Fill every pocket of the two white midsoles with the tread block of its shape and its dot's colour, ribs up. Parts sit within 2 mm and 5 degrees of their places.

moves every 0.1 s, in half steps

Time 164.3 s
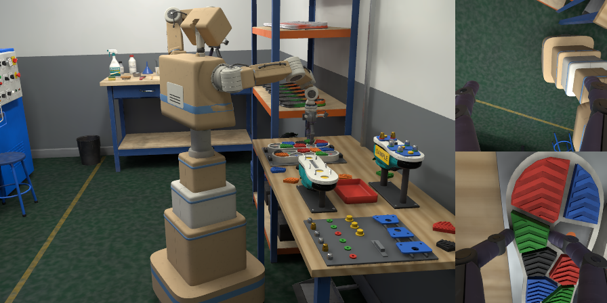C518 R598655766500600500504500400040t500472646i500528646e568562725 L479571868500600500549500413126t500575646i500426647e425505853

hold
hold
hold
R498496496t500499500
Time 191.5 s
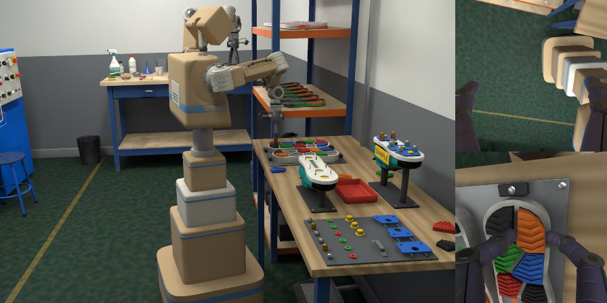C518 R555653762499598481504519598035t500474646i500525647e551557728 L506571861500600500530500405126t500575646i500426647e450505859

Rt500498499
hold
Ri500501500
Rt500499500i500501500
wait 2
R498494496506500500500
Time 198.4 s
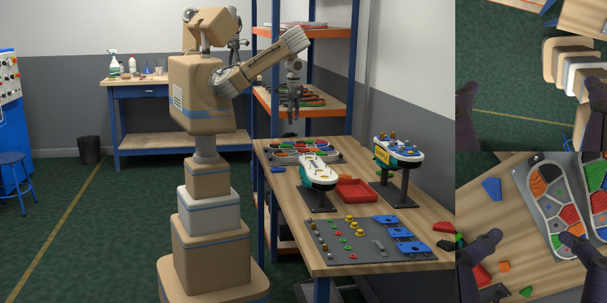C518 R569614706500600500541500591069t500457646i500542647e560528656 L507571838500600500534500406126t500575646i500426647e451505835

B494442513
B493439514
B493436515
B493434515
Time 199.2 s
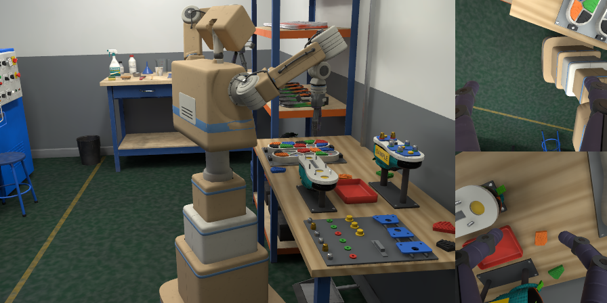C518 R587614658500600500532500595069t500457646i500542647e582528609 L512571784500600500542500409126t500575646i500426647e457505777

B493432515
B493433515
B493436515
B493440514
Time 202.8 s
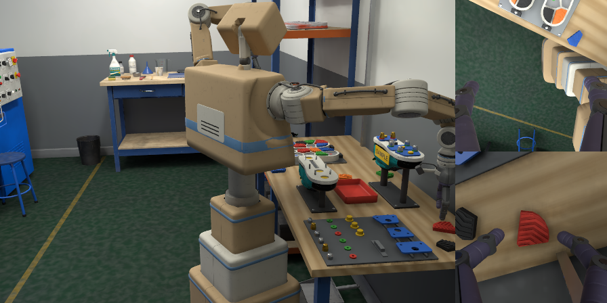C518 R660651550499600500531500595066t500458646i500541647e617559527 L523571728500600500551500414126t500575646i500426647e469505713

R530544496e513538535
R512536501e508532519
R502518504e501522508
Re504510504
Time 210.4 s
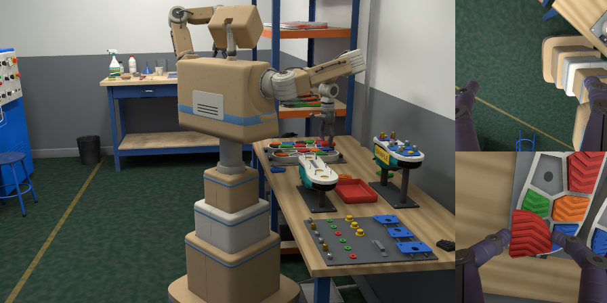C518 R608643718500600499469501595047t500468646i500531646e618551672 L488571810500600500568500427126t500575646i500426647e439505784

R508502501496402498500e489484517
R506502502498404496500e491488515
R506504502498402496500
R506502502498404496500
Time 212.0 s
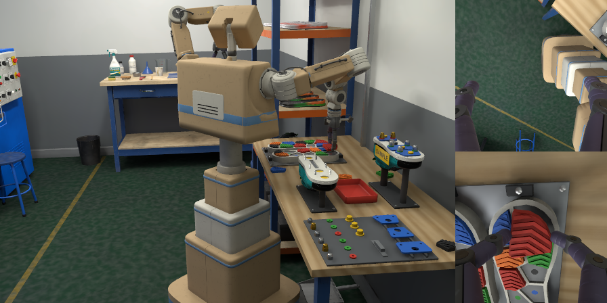C518 R615649721499599513508513401047t500468646i500531646e620550666 L488571810500600500568500427126t500575646i500426647e439505784

R502520500504456500500
R502514498502478500500
R500502498
hold
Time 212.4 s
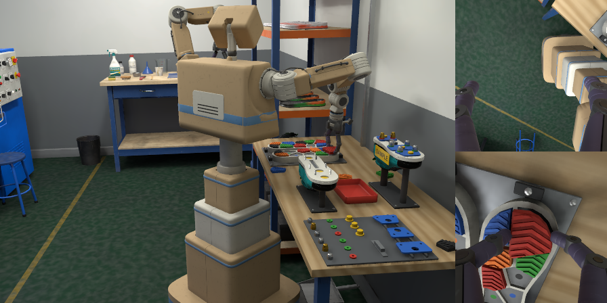C518 R616652721496599514528514405047t500468646i500531646e621554665 L488571810500600500568500427126t500575646i500426647e439505784

hold
R500498496
R500500494500498500500
R500504496
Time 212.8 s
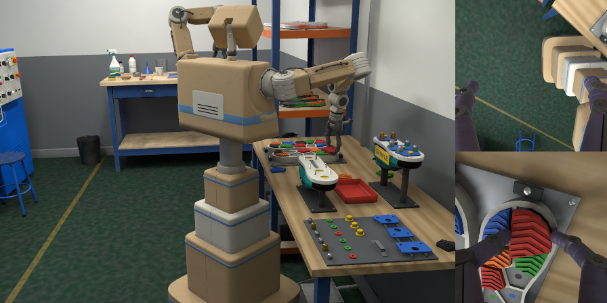C518 R616653721496599514528514405047t500468646i500531646e621554664 L488571810500600500568500427126t500575646i500426647e439505784

R498506498
R498502498
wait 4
R500500496
hold
hold
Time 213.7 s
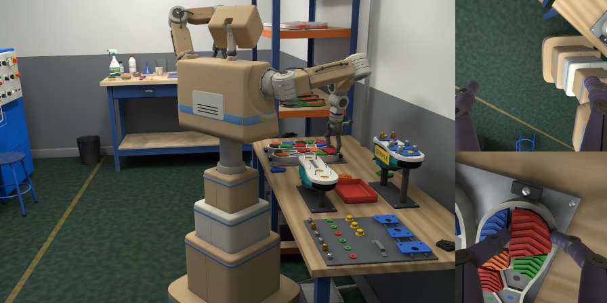C518 R616654721496599514528514405046t500468646i500531646e621554665 L488571810500600500568500427126t500575646i500426647e439505784

hold
Rt500505499i500494499
Rt500501500i500500501
Rt500498500i500502500
Rt500496500i500503500
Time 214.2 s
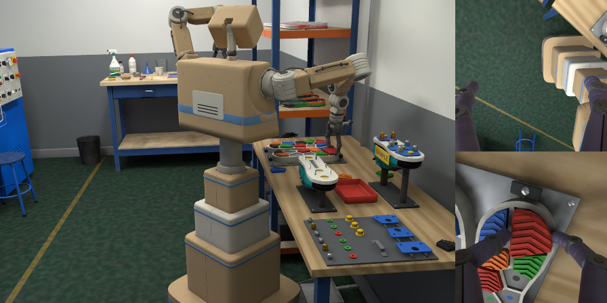C518 R616654720496599514528514405050t500467646i500534647e622554664 L488571810500600500568500427126t500575646i500426647e439505784

Ri500502499
hold
Rt500498500
hold
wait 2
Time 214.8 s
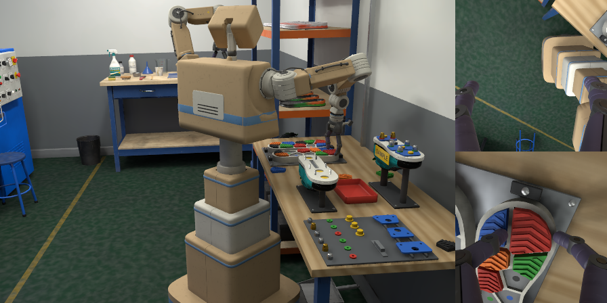C518 R616654720496599514528514405056t500463646i500535646e622555664 L488571810500600500568500427126t500575646i500426647e439505784

R498494498496500498500
R498488500490500495500
R498486502484500495500
R498486502482500495500i500501500
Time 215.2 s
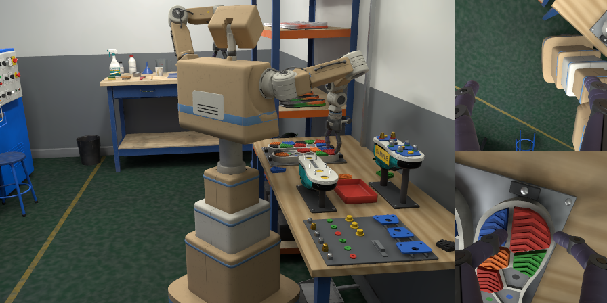C518 R616652721498600505529505404056t500463646i500535646e620553670 L488571810500600500568500427126t500575646i500426647e439505784

R498488500486500495500
hold
hold
R500498498i500500501
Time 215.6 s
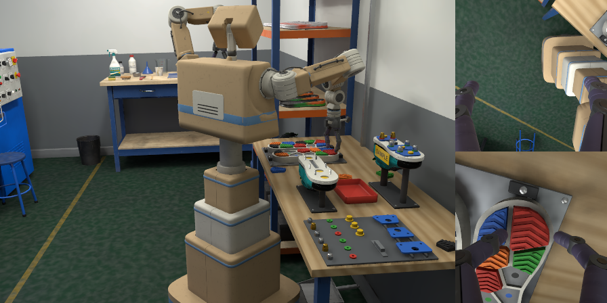C518 R616651721500600500529500404056t500463646i500536646e618551674 L488571810500600500568500427126t500575646i500426647e439505784

hold
Rt500512500i500488500
R498496498i500488500
R496494498t500512500i500488500
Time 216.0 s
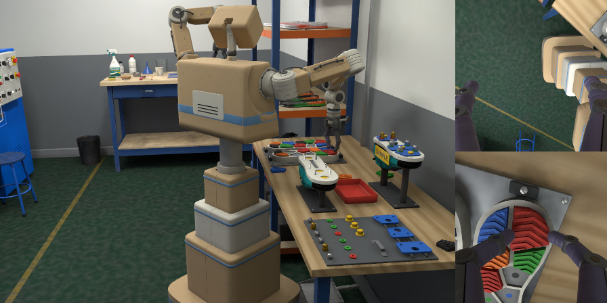C518 R616651721500600500529500404037t500473646i500527647e618551674 L488571810500600500568500427126t500575646i500426647e439505784

R496494500498500500500t500504499i500494499
Rt500514496i500479493
R498500498t500505499i500493498
R496500498t500514496i500481493
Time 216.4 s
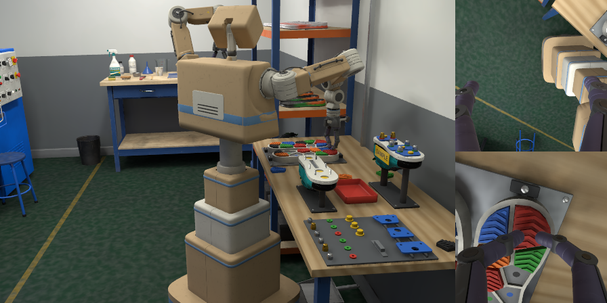C518 R615651721500600499529499404013t500483644i500513643e617551675 L488571810500600500568500427126t500575646i500426647e439505784

R496500498t500496502i500507503
R498500498i500509504
hold
R498504498
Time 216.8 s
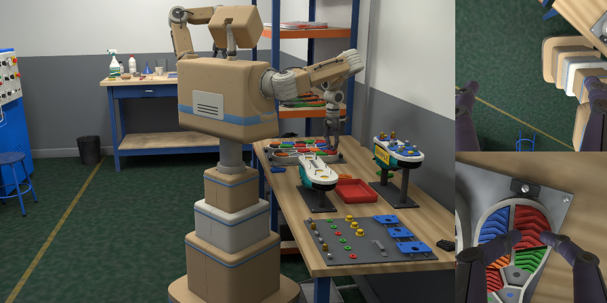C518 R615651721500600499529499404022t500480646i500519646e617552675 L488571810500600500568500427126t500575646i500426647e439505784

R498510498
R498512498
R496512496
R498514496
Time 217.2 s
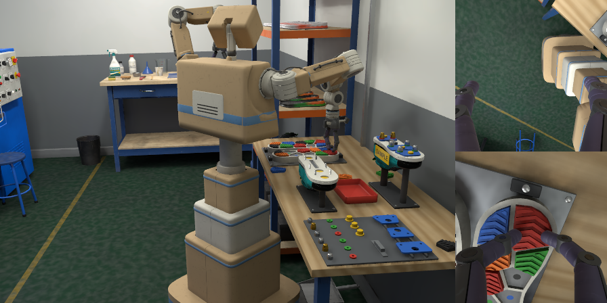C518 R615652721500600500529500404023t500480645i500520646e617553676 L488571810500600500568500427126t500575646i500426647e439505784

R504516498t500501500i500497500
R504518498t500505499i500491498
R502522496t500509497i500484495
R500524494t500512496i500480493
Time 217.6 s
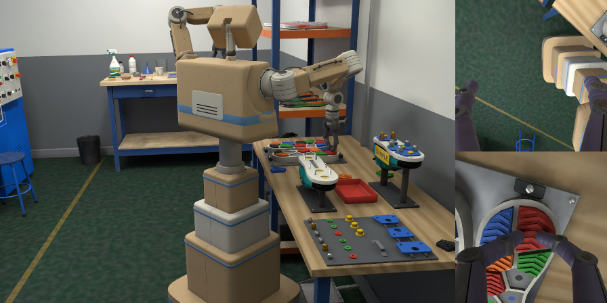C518 R614653723500600501529501404008t500485642i500510643e617553676 L487571811500600500568500427126t500575646i500426647e439505784

Rt500508498i500488496
Rt500493504i500513505
Rt500489506
Rt500488507
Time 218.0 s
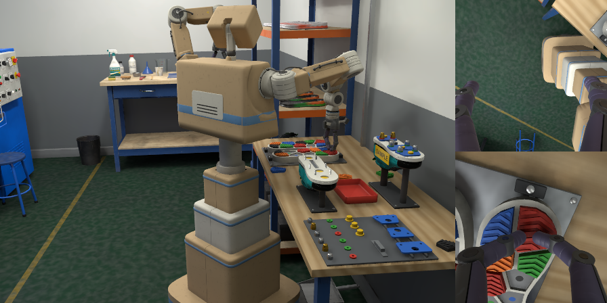C518 R614653723500600501529501404007t500486642i500509643e618553676 L488571810500600500568500427126t500575646i500426647e439505784

Rt500488506i500513504
R501520490t500488506i500513504
Rt500488505i500513504
R500500498500500500500t500487506i500513505
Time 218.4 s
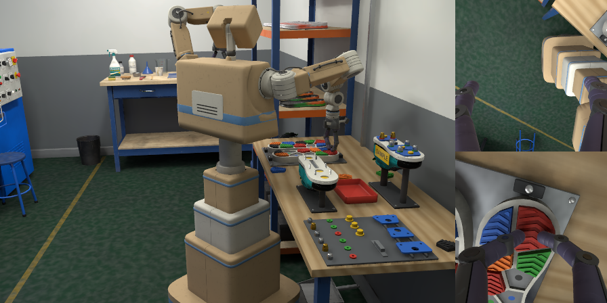C518 R615653722500600501529501404016t500484644i500516645e618553675 L488571810500600500568500427126t500575646i500426647e439505784

Rt500486506i500513505
Ri500511503
Rt500499500i500510503
Rt500500499
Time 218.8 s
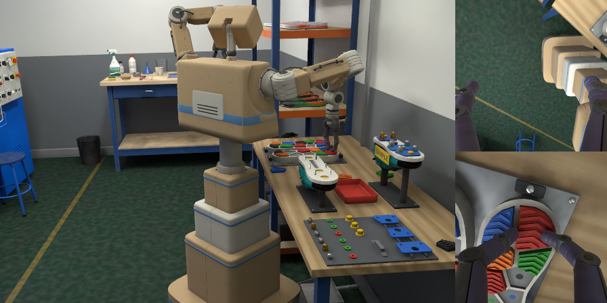C518 R615652722500600502529502404027t500476649i500520646e617553675 L488571810500600500568500427126t500575646i500426647e439505784

R500504496t500489498i500520502
Rt500476497i500534500
Rt500474497i500537499
R502504494t500486499i500533498
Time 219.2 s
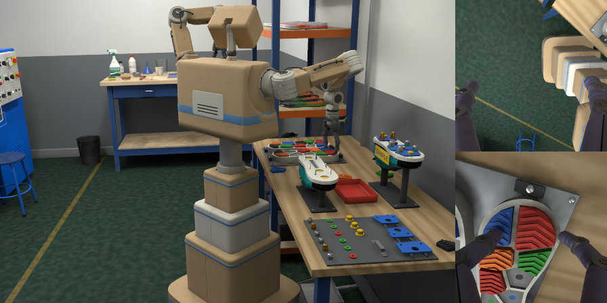C518 R615653722500600501529501404079t500454645i500549647e617553676 L488571811500600500568500427126t500575646i500426647e439505784

Rt500501500i500509499
Rt500506501i500490500
Rt500507501i500485501
Rt500507501i500489501
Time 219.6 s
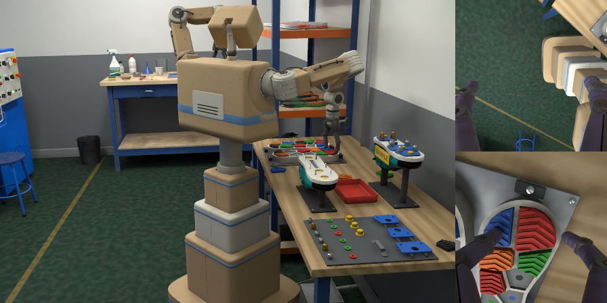C518 R615653723500600502529502404071t500456646i500544646e618553675 L488571810500600500568500427126t500575646i500426647e439505784

Rt500506500i500494500
Rt500506500
hold
hold
R499496486500502500500
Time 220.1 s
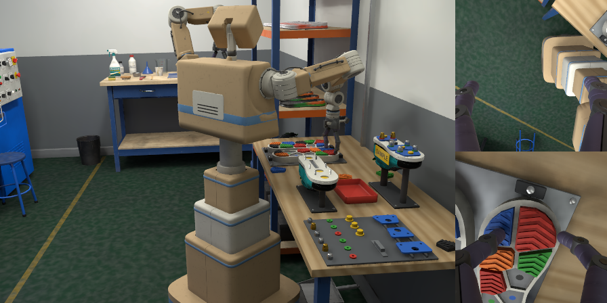C518 R615653723500600502529502404064t500460646i500540646e618553675 L488571810500600500568500427126t500575646i500426647e439505784

R500488470498508500500
R502486450498526500500t500500499
R501490430500554500500t500498500
R500498420500574500500t500497500
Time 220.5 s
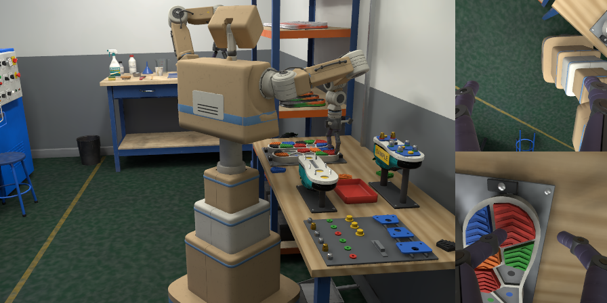C518 R615651713500600502508502400062t500462646i500540646e621552665 L488571810500600500568500427126t500575646i500426647e439505784

R502500420498584500500
R502502424498588500500e511506435
R500502424498592500500
R500502426498588502500
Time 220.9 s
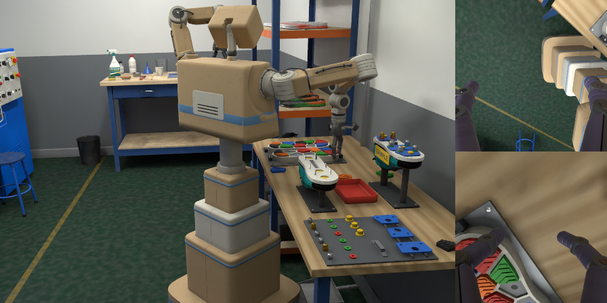C518 R616651696501600501446501416064t500460646i500540646e624554650 L488571810500600500568500427126t500575646i500426647e439505784

R500502424498590502500
R500502424498590500500
R500502426498590500500e493510428
R502502424500588502500e484512427
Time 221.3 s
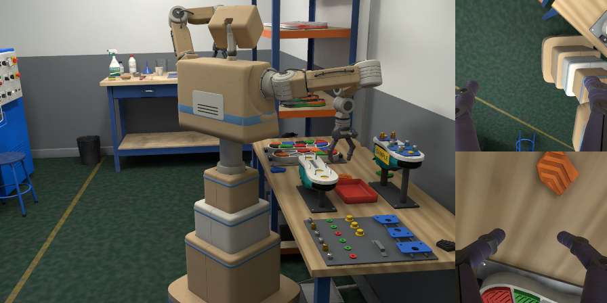C518 R616652681501600500408501460064t500460646i500540646e623557633 L488571810500600500568500427126t500575646i500426647e439505784

R502506422500588502500e480516421
R500510426498572500500
R499514434498548500500
R498520454500524500500
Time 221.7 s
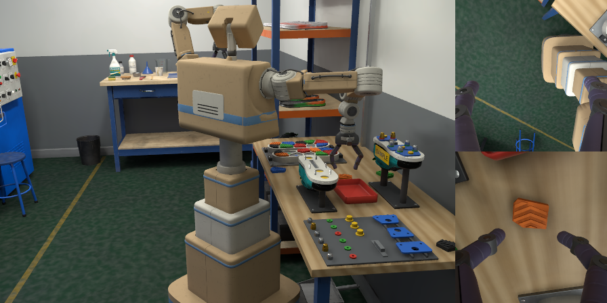C518 R617655664500600500402500521064t500460646i500540646e618562616 L488571810500600500568500427126t500575646i500426647e439505784

R498526478500508500500
R499522492e502520500
hold
hold
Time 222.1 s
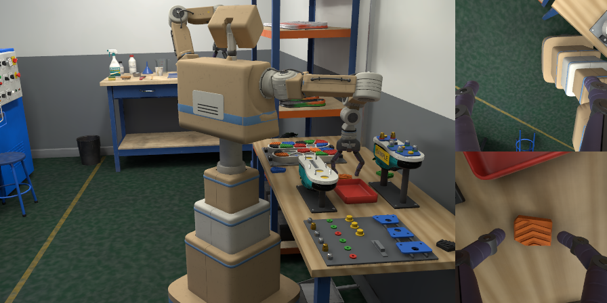C518 R617660661500600500403500524064t500460646i500540646e617565614 L488571810500600500568500427126t500575646i500426647e439505784

hold
R496498500
R496502502t500505500i500495500
R494510502
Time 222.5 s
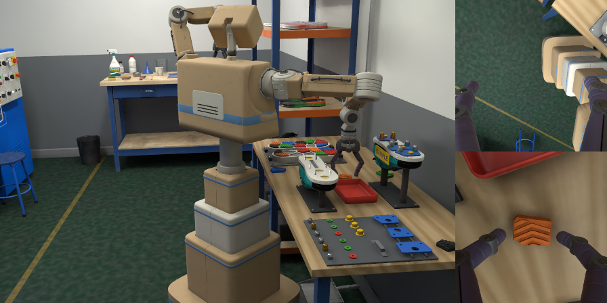C518 R617660661500600500403500524060t500462646i500538646e617565614 L488571810500600500568500427126t500575646i500426647e439505784

R494514500t500505500i500495500
R496512500t500505500i500495500
R498508500t500505500i500495500
Rt500505500i500495500
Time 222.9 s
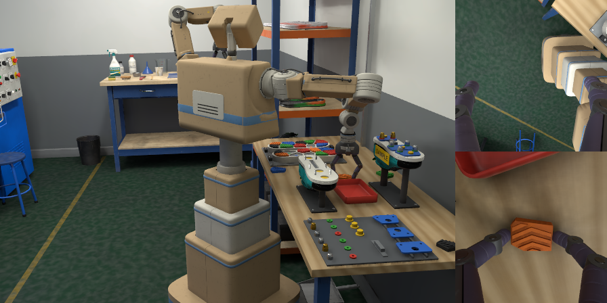C518 R616663661500600500403500524049t500468646i500533646e618566615 L488571810500600500568500427126t500575646i500426647e439505784

Rt500501500i500499500
Rt500503499i500495499
Rt500507498i500489498
Rt500509498i500486497
hold
R498484502t500509498i500486497
R497462508
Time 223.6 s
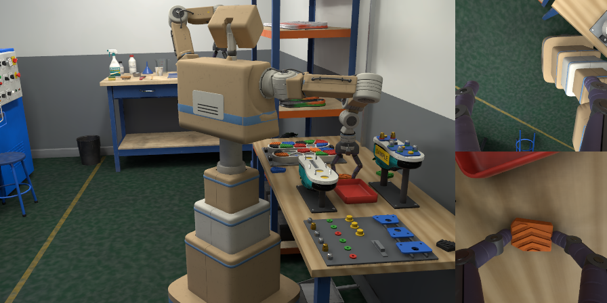C518 R616662661500600500403500524046t500469646i500532646e618566615 L488571810500600500568500427126t500575646i500426647e439505784

R490448531500490498500
R483448567498472496500
R478458600498452496500
R473472618500432496500
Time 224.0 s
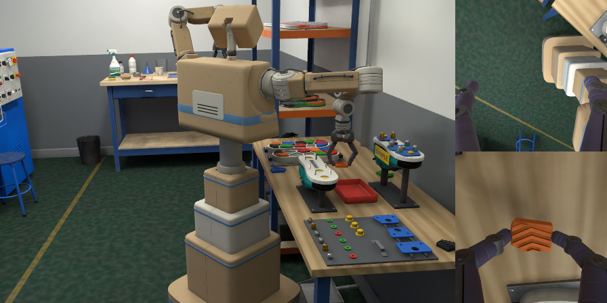C518 R614652675502600500400502505046t500469646i500531646e622560628 L488571810500600500568500427126t500575646i500426647e439505784

R471482625502420494500
R471486625504416494500e502480632
R471488625504414494500e491480623
R471486625506414494500
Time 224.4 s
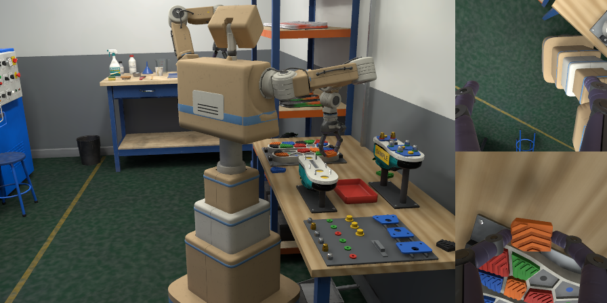C518 R609650699505600502412506452046t500469646i500531646e623556657 L488571810500600500568500427126t500575646i500426647e439505784

R472486627508414495500
R473488622508416495500
R475488622508420495500
R475490620508424497500
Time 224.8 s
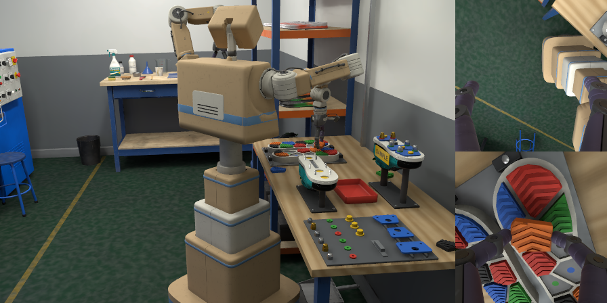C518 R602647730504599510465511407046t500469646i500531646e617555678 L488571810500600500568500427126t500575646i500426647e439505784

R478498610508440499500
R483506592506462500500
R489516561504482500500
R494526531
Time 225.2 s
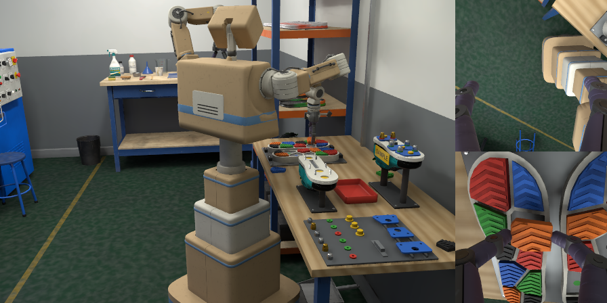C518 R597649750500599514497514401046t500469646i500531646e608557692 L488571811500600500568500427126t500575646i500426647e439505784

R501524508
R502510500
hold
hold
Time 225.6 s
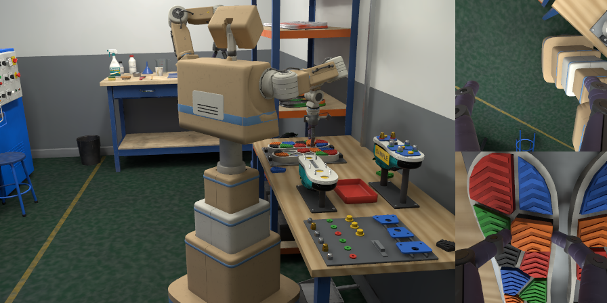C518 R597653752500599514497514401046t500469646i500531646e607559694 L488571810500600500568500427126t500575646i500426647e439505784

hold
R500498496
hold
R502498494
Re500494500
hold
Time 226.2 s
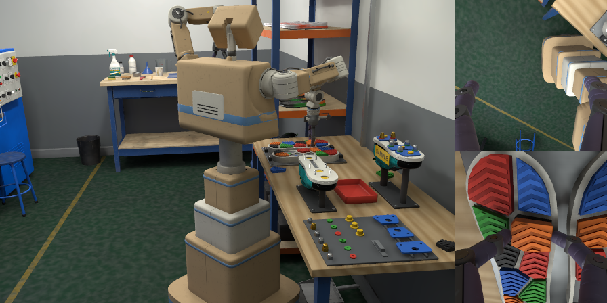C518 R597653752500599515496515401046t500469646i500531646e607559693 L488571810500600500568500427126t500575646i500426647e439505784

hold
hold
R500502496
R500504496
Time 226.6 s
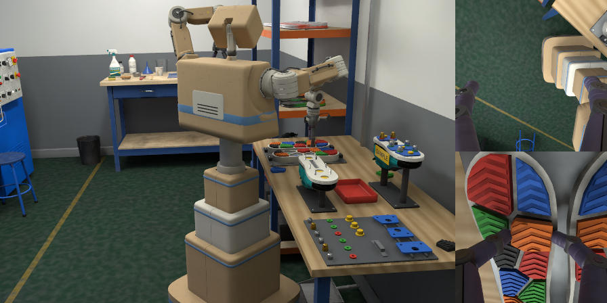C518 R597653752500599515496515401046t500469646i500531646e607559694 L488571810500600500568500427126t500575646i500426647e439505784

hold
R500498498
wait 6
R500496498
hold
hold
hold
Rt500505499i500493499
Rt500499500i500499500
Rt500498500i500502500
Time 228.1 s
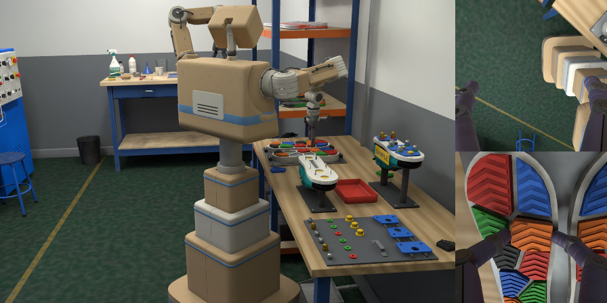C518 R597653752500599515497515401048t500467646i500532646e607559694 L488571810500600500568500427126t500575646i500426647e439505784

Rt500497500i500503500
hold
hold
Rt500499500
Rt500499500i500501500
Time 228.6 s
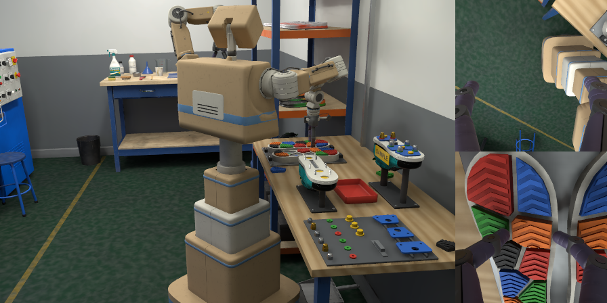C518 R597653752500599515497515401053t500465646i500535646e607559694 L488571810500600500568500427126t500575646i500426647e439505784

R500494498496500500500t500499500
R500488498488500501500
R500486500484500501500
R500486500480500500500
